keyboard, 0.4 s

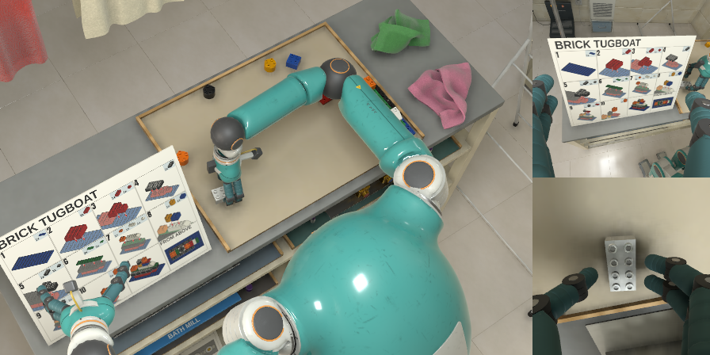R -10 1671 894, 0 100 -1, 39 0 -92, 46, tips 0 -32 145, 12 31 146, -12 31 146. L -254 1341 518, -22 58 78, 93 -11 35, 126, tips 0 75 145, 12 -74 147, -12 -74 147. Base. Camera 1720, 4 87 48, 100 -5 0

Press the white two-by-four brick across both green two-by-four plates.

R> f16 x34 thumb 0 15 -1 index 0 -14 0 middle 0 -14 0
